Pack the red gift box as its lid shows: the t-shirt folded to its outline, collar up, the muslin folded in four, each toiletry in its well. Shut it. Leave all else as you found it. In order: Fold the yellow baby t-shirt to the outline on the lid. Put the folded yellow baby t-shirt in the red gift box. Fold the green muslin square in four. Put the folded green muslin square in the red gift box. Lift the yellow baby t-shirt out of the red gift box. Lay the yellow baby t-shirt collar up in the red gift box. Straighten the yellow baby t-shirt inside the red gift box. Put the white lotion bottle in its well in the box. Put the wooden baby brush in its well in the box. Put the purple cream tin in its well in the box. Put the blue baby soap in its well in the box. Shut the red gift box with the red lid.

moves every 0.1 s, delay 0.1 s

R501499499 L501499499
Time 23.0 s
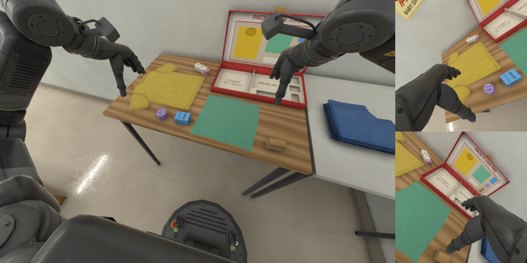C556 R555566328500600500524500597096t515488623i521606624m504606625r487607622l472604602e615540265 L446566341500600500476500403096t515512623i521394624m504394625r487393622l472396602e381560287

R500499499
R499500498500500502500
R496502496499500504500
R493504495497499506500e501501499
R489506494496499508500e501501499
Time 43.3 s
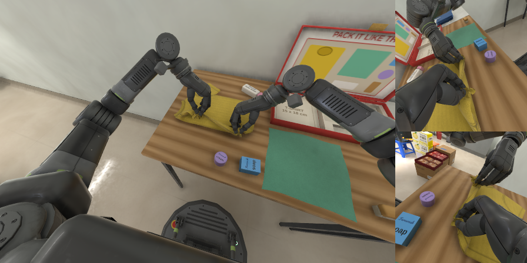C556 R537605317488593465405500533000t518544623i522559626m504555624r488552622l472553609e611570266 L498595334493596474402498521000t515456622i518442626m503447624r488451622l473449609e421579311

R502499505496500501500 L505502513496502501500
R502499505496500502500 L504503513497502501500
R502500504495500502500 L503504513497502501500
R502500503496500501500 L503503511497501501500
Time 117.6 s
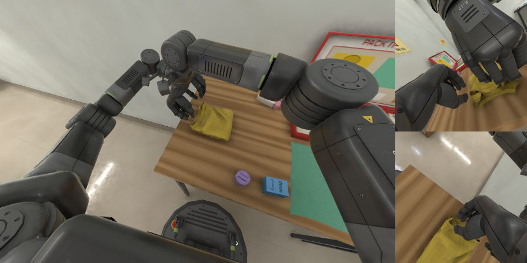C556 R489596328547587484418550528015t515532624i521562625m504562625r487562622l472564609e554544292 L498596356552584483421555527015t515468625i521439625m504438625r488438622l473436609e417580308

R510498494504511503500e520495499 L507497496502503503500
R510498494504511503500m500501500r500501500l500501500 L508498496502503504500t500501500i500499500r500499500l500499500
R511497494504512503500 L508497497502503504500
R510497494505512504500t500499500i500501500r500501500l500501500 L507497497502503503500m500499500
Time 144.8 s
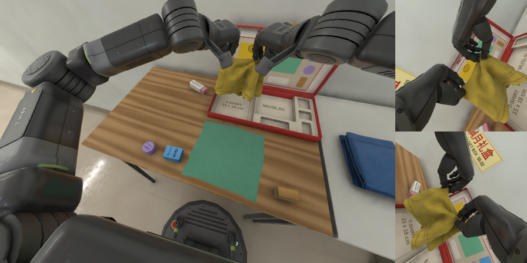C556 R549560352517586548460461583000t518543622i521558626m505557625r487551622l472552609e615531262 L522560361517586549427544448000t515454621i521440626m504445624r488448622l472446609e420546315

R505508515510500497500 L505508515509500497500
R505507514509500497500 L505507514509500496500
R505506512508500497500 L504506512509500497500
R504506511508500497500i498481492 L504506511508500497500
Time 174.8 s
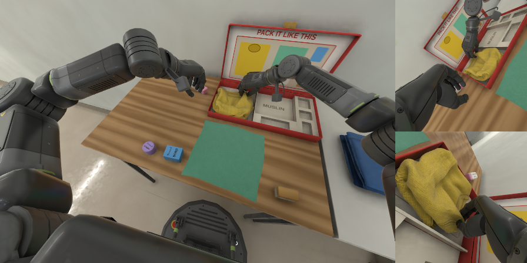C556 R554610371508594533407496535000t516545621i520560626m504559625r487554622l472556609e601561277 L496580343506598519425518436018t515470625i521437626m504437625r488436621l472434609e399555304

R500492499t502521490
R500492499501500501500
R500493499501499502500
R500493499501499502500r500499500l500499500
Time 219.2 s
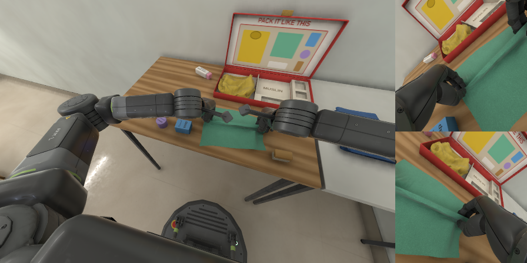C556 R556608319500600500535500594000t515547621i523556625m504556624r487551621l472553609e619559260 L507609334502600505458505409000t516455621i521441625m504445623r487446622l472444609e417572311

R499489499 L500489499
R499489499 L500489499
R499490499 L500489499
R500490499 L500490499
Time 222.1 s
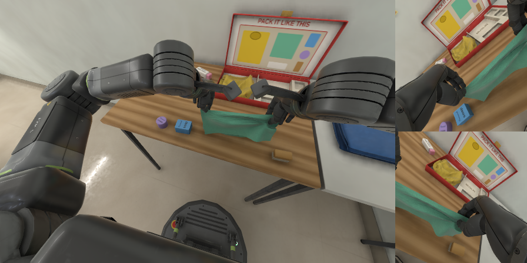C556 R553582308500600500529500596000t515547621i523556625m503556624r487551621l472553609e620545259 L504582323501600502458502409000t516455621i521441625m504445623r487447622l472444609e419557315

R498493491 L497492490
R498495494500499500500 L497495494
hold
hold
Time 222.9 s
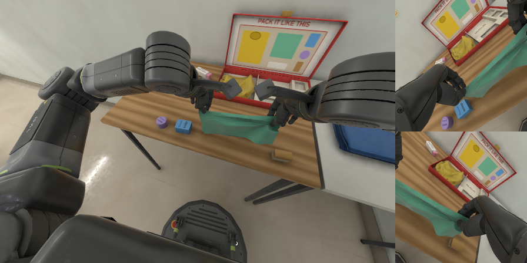C556 R552579305500600500527500596000t515547621i523556625m503556624r487551621l472553609e620544258 L503579319500600500457500410000t516455621i521441625m504445623r487447622l472444609e419555315

hold
hold
hold
L500499499
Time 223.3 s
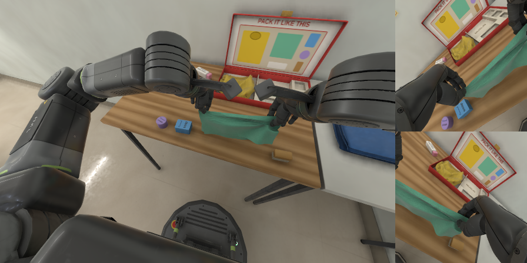C556 R552579305500600500527500596000t515547621i523556625m503556624r487551621l472553609e620544259 L503579319500600500457500410000t516455621i521441625m504445623r487447622l472444609e419555315

hold
hold
hold
hold
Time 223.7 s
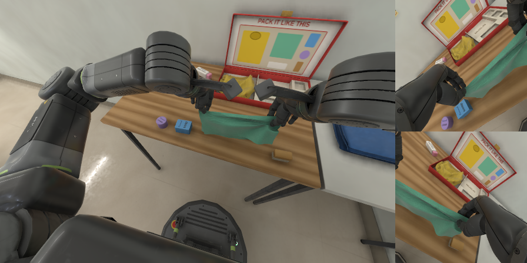C556 R552579305500600500527500596000t515547621i523556625m503556624r487551621l472553609e620544259 L503579319500600500457500410000t516455621i521441625m504445623r487447622l472444609e419555315

hold
hold
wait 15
R500503500 L500503500
R500507501 L500508501
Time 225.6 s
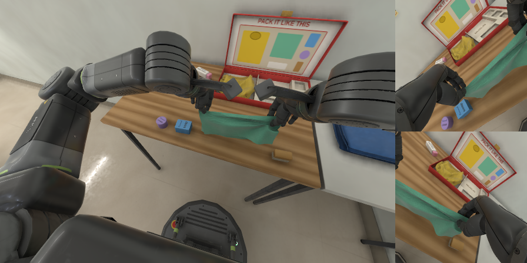C556 R552579305500600500527500596000t515547621i523556625m503556624r487551621l472553609e620544259 L503579319500600500457500410000t516455621i521441625m504445623r487447622l472444609e419555315

R500510502 L500511502
R500511502 L500511502
R500511502 L501511502
R501512503e501503499 L501511503
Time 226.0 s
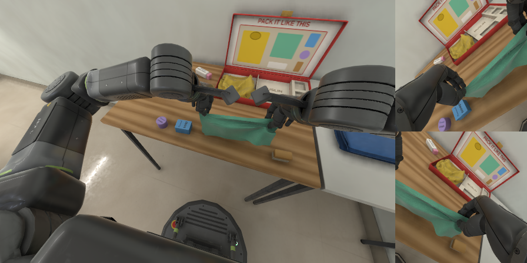C556 R552584306500600500527500596000t515547621i523556625m503556624r487551621l472553609e620546259 L503584320500600500457500409000t516455621i521441625m504445623r487447622l472444609e418558314

R502510507498500500500e501503500 L502510506498500500500
R503508510497500501500 L502509510497500501500
R503507512496500502500 L503508512496500501500
R504508513495500502500 L504508513495500501500
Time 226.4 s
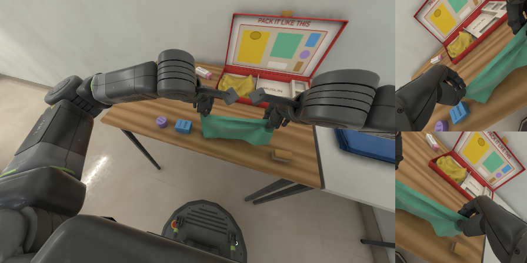C556 R553588309499600497527503596000t515547621i523556625m503556625r487551621l472553609e621548259 L504588324499600497457497410000t516455621i521441625m504445623r487447622l472444609e418560314

R504508513495500501500 L505508513495500502500
R504508513495500501500 L505508513495500502500
R504508513495500502500 L504508513495500502500e505500502
R504508514495500502500 L503508514495500501500
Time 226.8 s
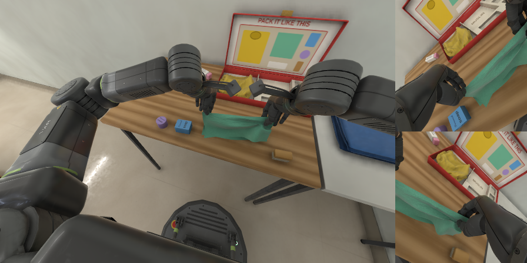C556 R555592315497599489527511596000t515547621i523556625m503556625r487551621l472553609e620550260 L506592329497599489458489410000t516455621i521441625m504445623r487447622l472444609e420562315

R504508514496500502500 L504508514495500501500
R505509514496500501500 L504508514495500501500
R505509514495500501500 L504509514496500502500
R504508514495500502500 L504509514496500502500
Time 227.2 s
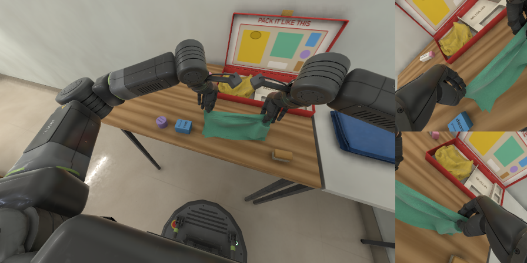C556 R557596320494598482527519595000t515547621i523556625m503556625r487551621l472553609e619552261 L507595335495598482458481411000t516455621i521441625m504445623r487447622l472444609e422563315

R504508514495500502500 L505509514495500501500
R504509513496500501500 L504508514495499501500
R504509513496500501500 L504508513495500502500
R504508513496500501500e494500507 L504508513496500502500
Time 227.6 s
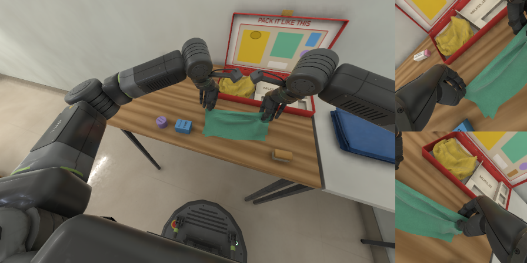C557 R559600326492596475526526593000t515547621i523556625m503556625r487551621l472553609e617554263 L509600341492596475459474413000t516455621i521441625m504445623r487447622l472444609e426564316

R504507513495500502500 L504508513496500501500
R504507513495500502500 L504508513496500501500
R504508513495500502500 L503508512495500501500
R504508512496500501500 L503508512495500501500
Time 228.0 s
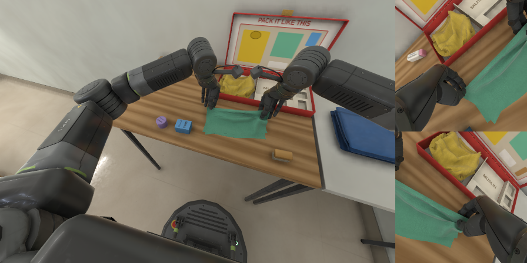C557 R560603331489594468525534591000t515547621i523556625m503556625r487551621l472553609e614554266 L511603346490594468459467415000t516455621i521441625m504445623r487447622l472444609e431565317

R503507511496500501500 L503507512496500502500
R503507510496500501500 L503506511496500502500
R503507510496500501500 L503506510496500501500
R503506510496500501500 L503506509496500501500
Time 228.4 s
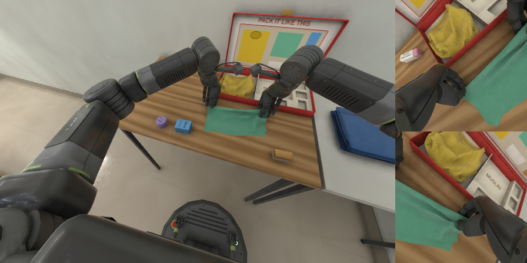C557 R562606336488592462525540588000t515547621i523556625m503556625r487551621l472553609e611556269 L512607351488592462460460417000t516455621i521441625m504445623r487447622l472444609e436565317

R503506509496500501500 L502506509497500501500
R502505508497500501500 L502505508497500501500
hold
hold
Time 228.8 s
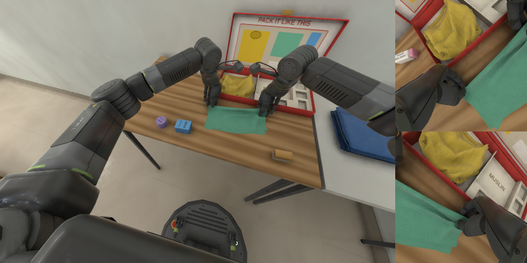C557 R563609340486589457524545586000t515547621i523556625m503556625r487551621l472553609e607557272 L514609354487589457461455420000t516454621i521441625m504445623r487447622l472444609e441566318

R500499499500500500500
R500499499
hold
L500500500
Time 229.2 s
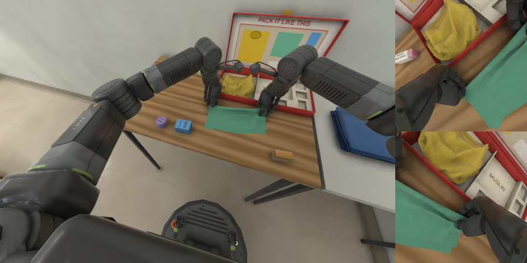C557 R563609340486589457524545586000t515547621i523556625m503556625r487551621l472553609e607557273 L514609354487589457461456420000t516454621i521441625m504445623r487447622l472444609e441566318

Rm501493497 Lt502479490
R499497499t503513494i497489496m501496498r500503500l500503500 L500498499t501487494i500511496m500501499r500497500l500498500
Rt501497501i498499499m501502500r500508500l499508500 L499497499t500502500i500503499m500496501r500493500l500494500
R500497499t501485503i498506500m500506501l500509500 Lt499514503i500497500m500493502r500492500l501494500
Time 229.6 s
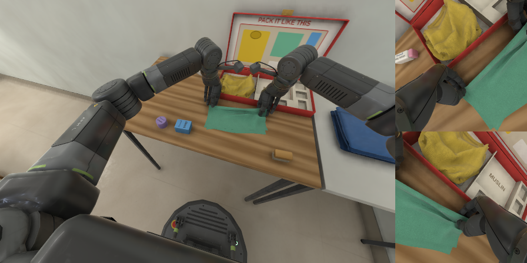C557 R563609340486589457524545586000t514547621i522556625m504556625r487553621l472555609e607557273 L514609354487589457461456420000t516454621i521441625m504444624r487445621l472443609e441566318

R500498499t501483503i499506500m500506501r500508500 L499497499t499516503i500496500m500493501r500493500l500493500
R500494501t501484503i499507501r500506500l501506500 L500494501t499514503i500495501m500495501
R500490502t500494501i500503500 L501490502t499505501i500498501
R500485502t500499500m500501500l500502500 L501485502t500501500m500500501
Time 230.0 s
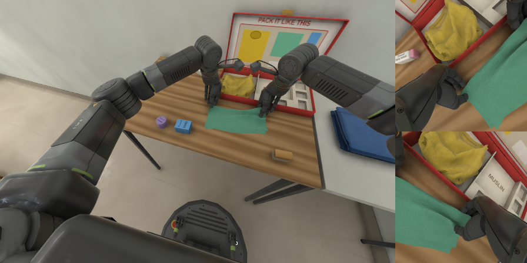C557 R563608340486589457524545586018t515530625i521563626m504562626r487562621l473564609e607557273 L514608355487589457461456420017t515470624i521437625m504437625r487437621l472436609e442565318

R500483501i500499500 L500483501t500499500
R500487500t500501500 L499488500m500501500e502491501
hold
hold
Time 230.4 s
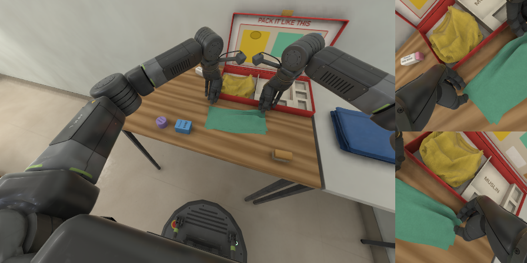C556 R563603341486589457524545586017t515530624i521563626m504563626r487563621l472565609e606555273 L514603356487589457461456420017t515469625i521437626m504437626r487437621l472435609e443562318

hold
hold
R498497496502501499500 L499497498501504499500m500499500l500499500
R496495493503502498500t500499500i500501500m500501500r500501500l500501500 L498495496502508497500t500501500i500499500r500499500
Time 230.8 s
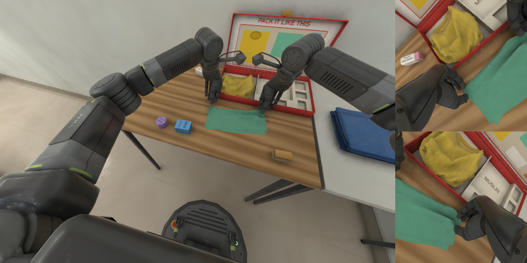C556 R563603341486589457524545586017t515531625i521563626m504563626r487563621l472565609e606555273 L514603356486589457460456420016t515469625i521437626m504438625r487437621l472435609e442562318

R495493491505503498500 L497493496504511496500
R494493490505503498500 L498493496504513495500m500499500r500499500l500499500
R495492489506503498500l500501500 L498493496505514495500
R495492489506503497500t500499500i500501500m500501500r500501500l500501500 L497493496505514495500t500501500i500499500m500499500r500499500l500499500
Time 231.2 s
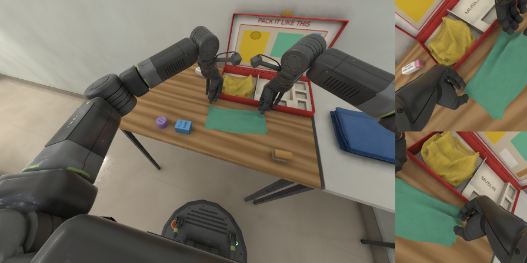C556 R562601338487592464529538588019t515530625i521563626m504564626r487564621l472566609e609554271 L513601355485592464445462425018t515470625i521436626m504436625r487436621l472434609e439562318

R494492488507503497500e506494495 L497492496505515495500
R494493488506504497500t500499500i500502500m500501500r500501500l500501500e506493495 L497492496505516494500t500501500i500499500m500499500r500498500l500499500
R494493488506504497500m500501500r500501500 L497492495505516494500t500501500r500499500
R494492488506504497500t500499500m500501500r500501500l500502500 L496492495505516494500t500501500i500499500m500499500r500499500l500498500
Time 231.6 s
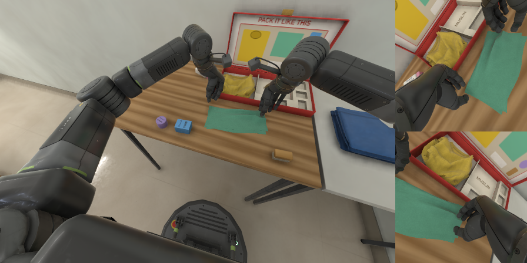C557 R559598333490596473535529589021t515529625i521565626m504565626r487565621l472567609e612551269 L512598354486596475427472437020t515471625i521435626m504435625r487435622l472433609e433563317

R494492487507503497500r500501500l500501500 L496492495505516494500t500501500m500499500
R494492487507503497500t500498500i500501500m500501500r500501500l500501500 L496492496505516494500t500501500i500498500m500499500r500499500
R493492487507503497500t500499500l500501500 L497492496505516494500t500501500m500499500
R494492488506504497500t500499500m500501500r500501500 L497493496505516494500t500502500m500499500r500499500l500499500e490501497
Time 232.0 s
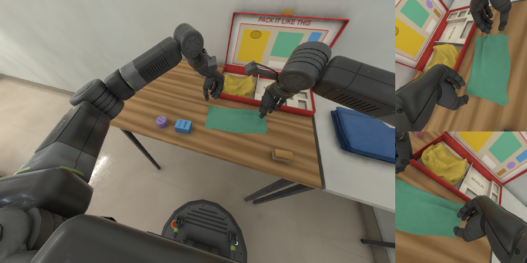C557 R557595329493598483540518590023t515528625i521566626m504566626r487566621l472568609e614550267 L511595353489598485413483454023t515472625i521434626m504434626r487434622l472431609e428565316

R495493489506504497500i500501500m500501500 L497493495505515495500t500501500m500499500
R494493489506503497500t500499500m500501500r500501500l500501500 L496492496505514495500t500501500i500499500m500499500r500499500
R494494488506503497500 L497494496505514495500
R495494490506503498500t500499500i500501500m500501500r500501500l500501500 L497494497504513495500t500501500m500499500r500499500l500499500
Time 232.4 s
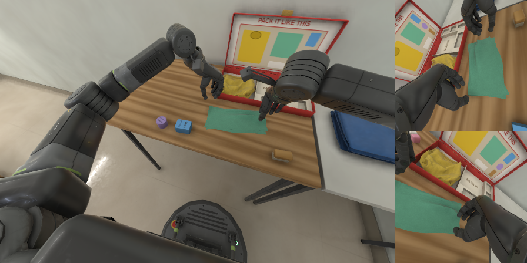C556 R555593325497600493545508589025t515527625i521567626m504567626r487567621l472569609e614549267 L510593352494600494404493473025t515473625i521433626m504433626r487433622l472431609e424566315

R496494491505503498500 L497494497504512496500
R496495492504502498500 L498495497503510497500
R497496494 L499497497502506498500
hold
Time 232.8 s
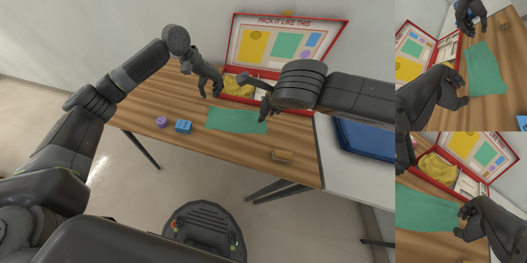C556 R554591322500600500548500588026t515526624i521568626m504568626r487568621l472570609e613548267 L509591351499600500401499488026t514474625i521432626m504432626r487432622l472430609e422567314

R500499499
L500498499500500500500
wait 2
R501499501500496500500 L500500495500502500500
R502499504500491500500 L501501491500504500500
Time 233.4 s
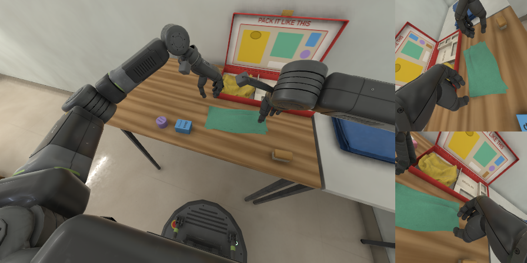C556 R554591322500600500548500588027t515526624i521568626m504568626r487568621l472570609e613548267 L509591351500600500401500489026t514474625i521432626m504432626r487432622l472430609e422567314

R503499506500488500500 L501501489500504500500
R503499506500487500500 L502501488500505500500
R502500507501486500500 L502502487500505500500
R503500507501486500500t500499500l500501500e507500491 L502502487500505499500i500499500m500499500r500499500
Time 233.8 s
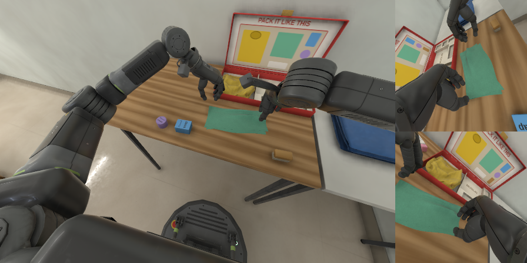C556 R555591325500600499535501594027t515526624i521568626m504568626r487568621l472570609e616549264 L510592347500600500400500495026t514474625i521432626m504432626r487432622l472430609e422568314

R503499507500486500500 L501501487500505499500
R503498508500485500500 L501501486500506500500
R503499508501484500500 L502502485500506500500
R504500508501483500500 L503502485500506500500t501501500l500499500
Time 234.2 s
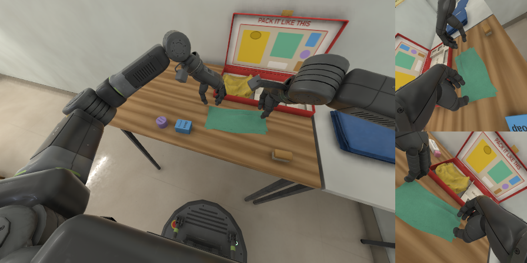C556 R556591329500600499512501599027t515526624i521568626m504568626r487568621l472571609e620549260 L511593341500600500400500504027t514474625i521432626m504431626r487431622l472430609e421570313

R504500508501483500500 L502502485500506500500
R503499509500483500500i500501500m500501500r500501500 L502502484500507500500
R503499509500483500500 L502502484500507500500
R503499510500482500500 L503502485500506499500
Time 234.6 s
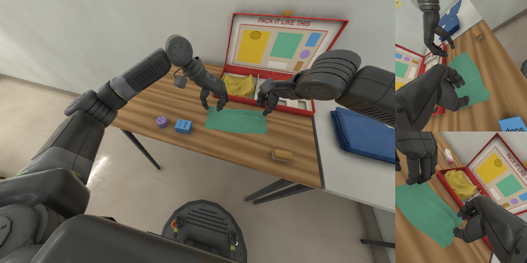C556 R557592332500600500490500600027t515526624i521568626m504568626r487568621l472571609e621551258 L512594336500600500401500511028t515475625i521431626m504431626r487431622l472429609e421571313

R504500509501482500500 L507502489500504499500
R504500509501482500500e501500499 L512503493
R504500509501481500500 L515503494e512499504
R504499510500481500500 L516503495
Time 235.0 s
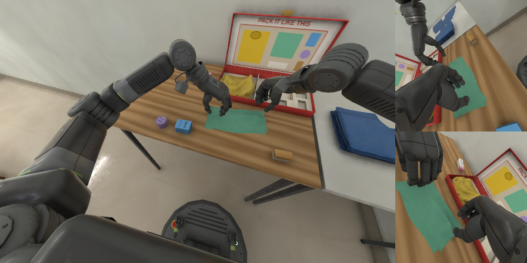C556 R559592336500600500465500594028t515526624i521569626m504569626r487569622l472571609e622551257 L515595332501600500402501518028t515475625i521431626m504431626r487431622l472429609e423573313

R503499510500481500500 L515502495
R503500510500481499500 L515503495
R503500510501481499500 L514503495
R502500509501482500500 L515503496500500500500
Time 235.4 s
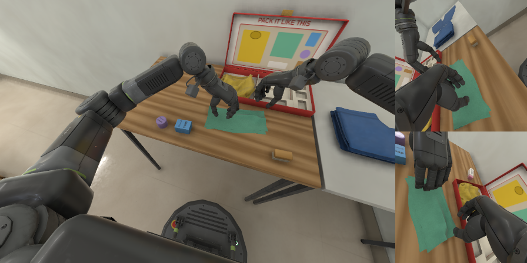C556 R560592340500600500441500581028t515526624i521569626m504569626r487569622l472571609e620553259 L521597330501600500402501518028t515475625i521431626m504431626r487431622l472429609e427573314

R495502507500482500500 L515503495
R487505506500482500500 L515502495
R481508504500482500500 L513502495
R479507504501482500500 L513503496
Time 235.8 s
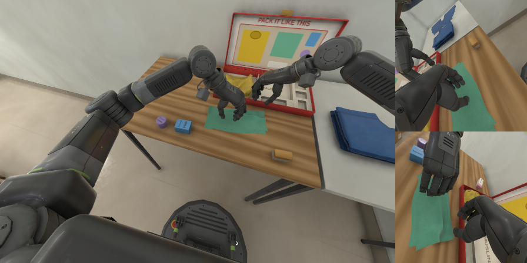C556 R559594344500600500422500563028t515526624i521569626m504569626r487569622l472571609e616555264 L527599328501600500402501518028t515475625i521431626m504431626r487431622l472429609e433573315

R479507504500482499500 L513503496
R482506504500485500500 L511503496
R488503502500491500500 L506502497
hold
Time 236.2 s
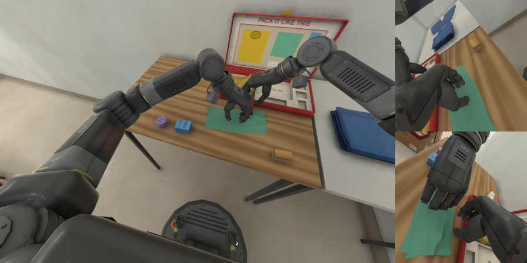C557 R551597346500600500409500542028t515526624i521569626m504569626r487569622l472571609e609558271 L533600327501600500402501518028t515475625i521431626m504431626r487431622l472429609e437574315

hold
hold
R494502501501493500500 L501504499
R487505503501487500500 L502509499
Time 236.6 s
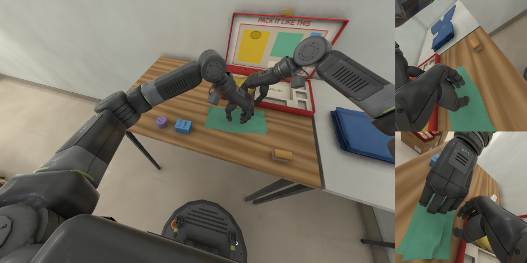C557 R550597346500600500408500539028t515526624i521569626m504569626r487569622l472571609e608559272 L534601326501600500402501518028t515475625i521431626m504431626r487431622l472429609e438574316

R482507504500484500500e479502516 L503512498
R483507504500486500500 L502512499
R486512502500491500500 L502511498
R490520501500496500500 L502510498
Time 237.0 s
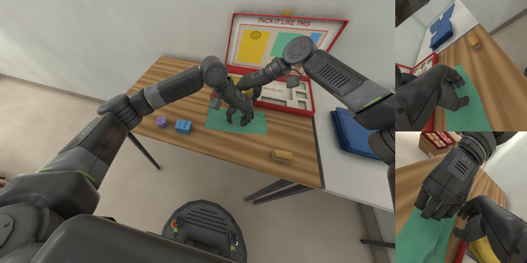C556 R544600348499600500402499521028t515526624i521569626m504569626r487569622l472571609e601560277 L535606326501600500402501518028t515475625i521431626m504431626r487431622l472429609e439577315

R493524501 L502509498
R494522501 L502508499
R496513500 L501505499
hold
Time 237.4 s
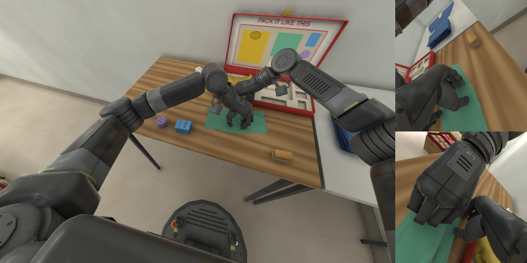C556 R540610349499600500401499517028t515526624i521569626m504569626r487569622l472571609e598565278 L536610326501600500402501517028t515475625i521431626m504431626r487431622l472429609e439579314

hold
Rt500499500
hold
R500500499 L500500499
R500503499 L500503499
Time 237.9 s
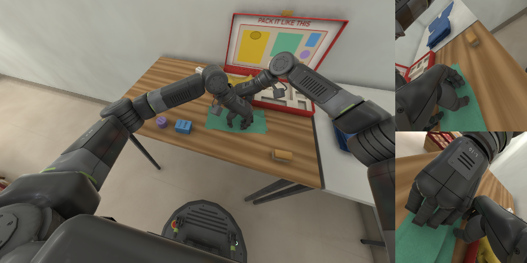C556 R540611349499600500402499517029t515525624i521569626m504569626r487569622l472571609e598566278 L536611326501600500402501518028t515475625i521431626m504431626r487431622l472429609e439579314

R500505499 L500505499
R499505499 L499506499
R499505499 L499505499
R500507499 L499507500
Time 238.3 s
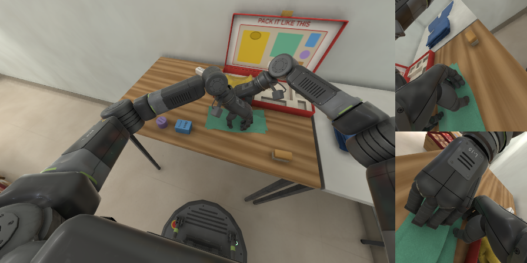C556 R540612349499600501402499518029t515524624i521568626m504569626r487569622l472571609e598567279 L536612326501600500402501517028t515475624i521432626m504432625r487431622l472429609e439580314

R500506499
Rt501501500 L499506500
R500505500 L499505500
R500504499500499500500 L499504500m500499500
